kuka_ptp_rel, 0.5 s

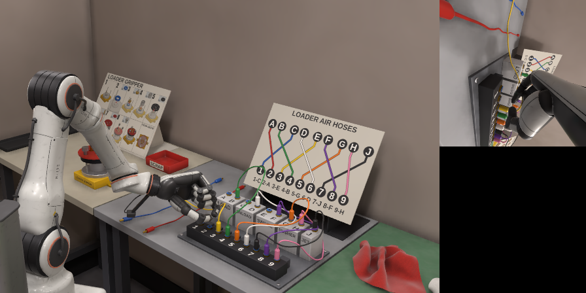R joints 10 12 134 -125 67 54, 489 -320 88, -27 -86 -42, 95 -31 3, 1, tips 23 51 154, 26 84 157, 9 64 89, -14 62 79, -32 60 72. Torso joints 466. Base. Camera -938 -658 890, 91 21 -36, 23 -97 2

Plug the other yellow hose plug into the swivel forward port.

PTP_REL {A1 0.78, A2 -7.59, A3 0.23, A4 -0.91, A5 -20.81, A6 24.90}
GRIP(6.7)
SET_thumb({thumb_x 1.0, thumb_y -2.3, thumb_z 0.2})
SET_index({index_x -0.5, index_y 1.5, index_z -0.1})
SET_middle({middle_x 0.0, middle_y -2.4, middle_z 11.2})
SET_ring({ring_x 0.2, ring_y -3.8, ring_z 8.9})
SET_little({little_x 1.1, little_y -4.6, little_z 10.4})
